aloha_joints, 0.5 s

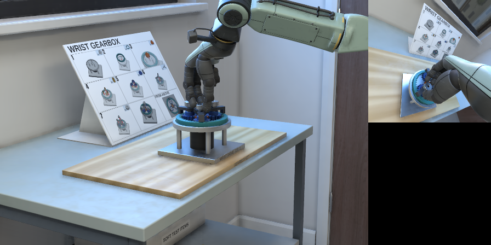R joints -37 -8 113 -33 -86 59, 456 150 147, 1 -1 -100, 90 -43 1, 26, tips 18 34 149, 31 78 150, 8 79 150, -13 51 68. Torso joints 820. Camera -422 1288 451, 62 -75 -24, -78 -63 -2
[-0.638, -0.147, 1.972, -0.577, -1.497, 1.028, 0.22, 0.018, 0.034, 0.149, 0.031, 0.078, 0.150, 0.008, 0.079, 0.150, -0.013, 0.051, 0.068, 0.820]

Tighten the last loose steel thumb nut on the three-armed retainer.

[-0.422, -0.247, 2.058, -0.190, -1.176, 0.294, 0.26, 0.019, 0.032, 0.148, 0.031, 0.080, 0.150, 0.008, 0.081, 0.150, -0.013, 0.049, 0.079, 0.820]
